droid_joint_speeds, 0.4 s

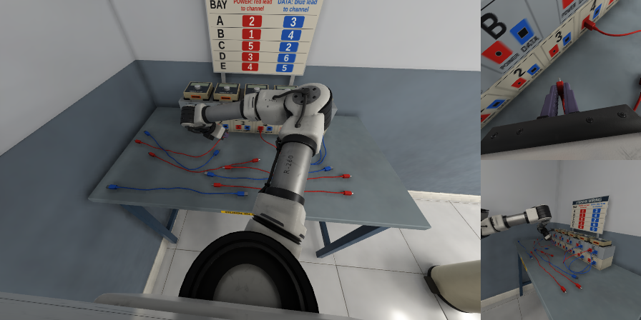R joints 25 109 -107 106 -113 87 118, 802 128 57, 54 -36 -76, -56 -83 0, 12. Torso joints 606. Base. Head 5 50. Camera 247 7 543, 64 6 -77, 9 -100 0

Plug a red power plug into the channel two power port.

[0.07, 0.01, 0.03, 0.06, -0.16, -0.39, -0.51, 1.00, 0.000, 0.000, 0.000, 0.000, 0.00, 0.00]
